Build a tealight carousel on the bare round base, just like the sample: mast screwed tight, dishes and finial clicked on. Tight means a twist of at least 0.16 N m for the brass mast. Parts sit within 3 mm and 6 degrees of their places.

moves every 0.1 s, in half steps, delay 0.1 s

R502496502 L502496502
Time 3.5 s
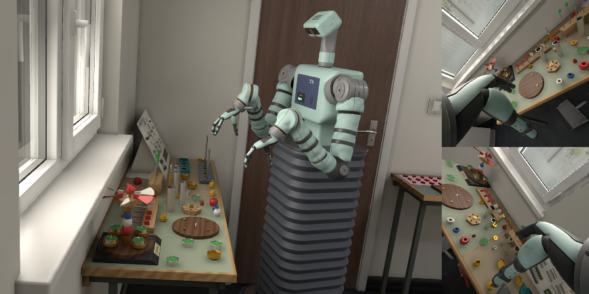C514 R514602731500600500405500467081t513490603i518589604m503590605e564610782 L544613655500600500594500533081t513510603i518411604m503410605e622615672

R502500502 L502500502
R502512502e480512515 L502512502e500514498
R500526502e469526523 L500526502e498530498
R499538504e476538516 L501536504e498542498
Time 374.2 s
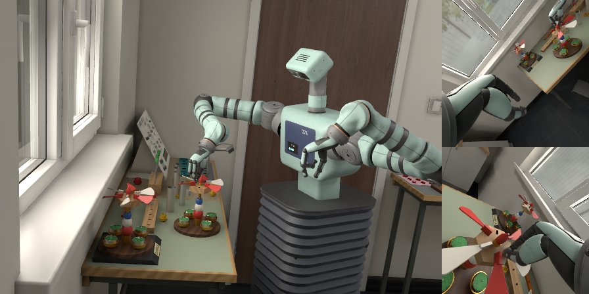C514 R488630647492599490437487423000t513531604i514544606m506537553e489575742 L571589556499600500600501502007t513475605i513446606m505463562e660577555

Rt500499500i500501500
Rt500499500i500503500
Rt500498500i499504500
Rt500494500i499511499m500499503
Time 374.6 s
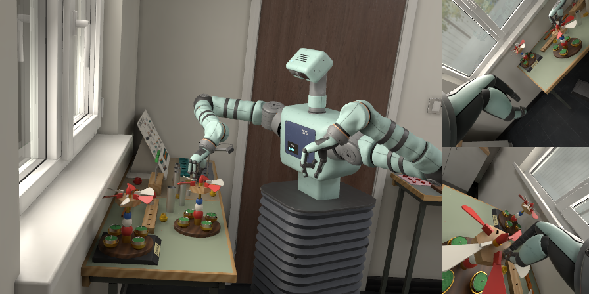C514 R488630647492599490437487423000t513528604i514544606m506537553e489575742 L571589556499600500600501502007t513475605i513446606m505463562e660577555

Rt500494500i499512498m500500505
Rt500497500i499508498m500500505
Rt500501500i500503500m499500506
R500490502t500503500i500499501
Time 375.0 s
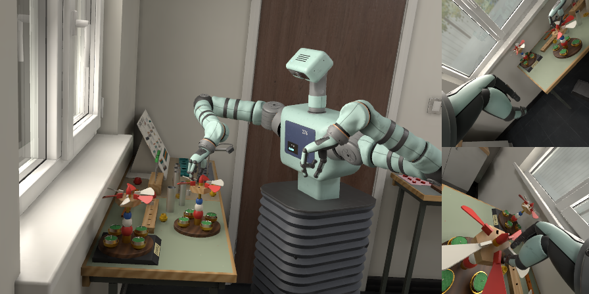C514 R488630647492599490437487423009t513523604i513552604m506537557e489575742 L571589556499600500600501502007t513475605i513446606m505463562e660577555

R500476502
R491466506502498500500t500499500i500501500m500500502
R474464512502494502500
R452466518505488505500
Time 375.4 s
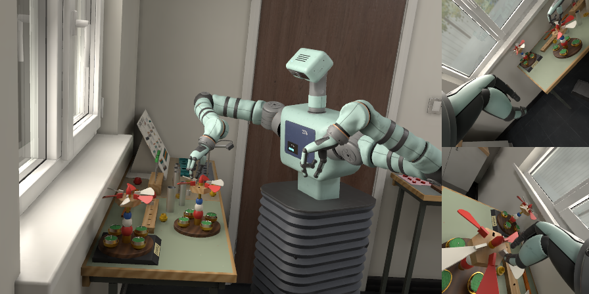C514 R487626648492599490438487423007t513525604i513553605m505537562e489572742 L571589556499600500600501502007t513475605i513446606m505463562e660577555

R431472525507482507500
R421486535508476509500
R422504541510472511500
R430526544510470513500
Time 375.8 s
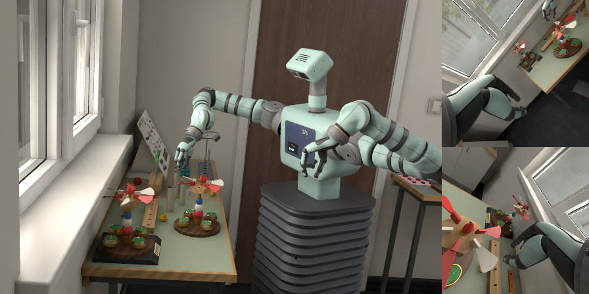C514 R475620652489599493447488416009t513524604i513555605m505537563e492568749 L571589556499600500600501502007t513475605i513446606m505463562e660577555

R442544544508470515500
R453558546508470515500
R461566545508470515500e504522514
R465570544507470515500
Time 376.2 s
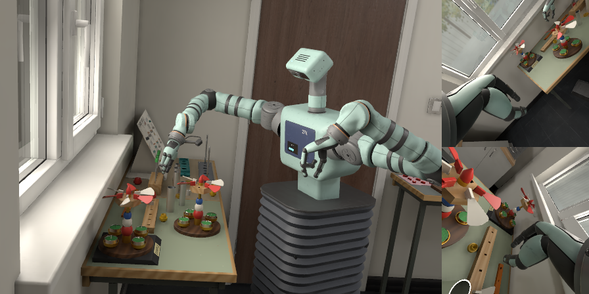C514 R458630662479598497471491405009t513524604i513555605m505537563e493571754 L571589556499600500600501502007t513475605i513446606m505463562e660577555

R465574546505470515500
R469574544504474514500
R473566535504480512500
R480552526504486510500
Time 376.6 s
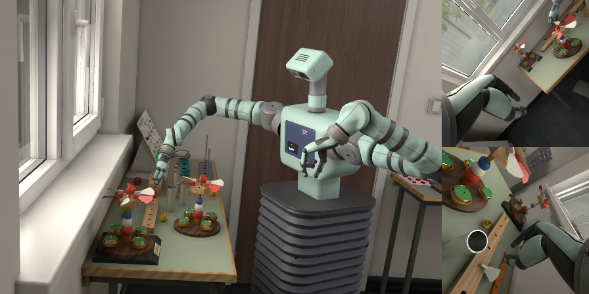C514 R451645670471596495491492401009t513524604i513555605m505537563e494578757 L571589556499600500600501502007t513475605i513446606m505463562e660577555

R488536516503492506500
R497520509500496502500
hold
hold
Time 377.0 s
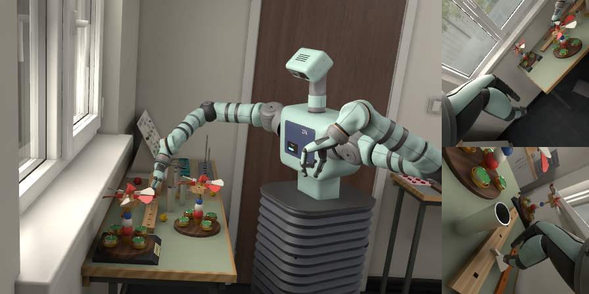C514 R447656675467594494501494400009t513524604i513555605m505537563e495584757 L570589556499600500600501502007t513475605i513446606m505463562e660577555

R502496500
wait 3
R502496500
hold
hold
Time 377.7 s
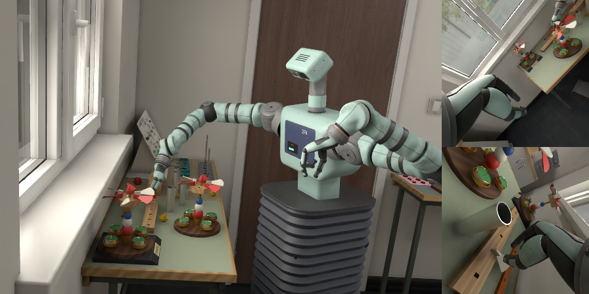C514 R447656675467594494501494400009t513524604i513555605m505537563e494584757 L571589556499600500600501502007t513475605i513446606m505463562e660577555

hold
R502508500500500502500
R502520500t500503500i500498500
R502528502t500505500i500496500
R502530502t500505500
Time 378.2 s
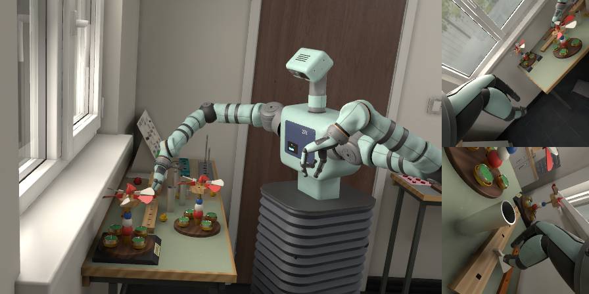C514 R447659675466594494501494400009t513524604i513554605m505537563e494586756 L571589556499600500600501502007t513475605i513446606m505463562e660577555

R502524502t500505500i500496500
R502516502t500504500i500496500
R502508500t500504500i500496500
R500502500t500504500i501496500
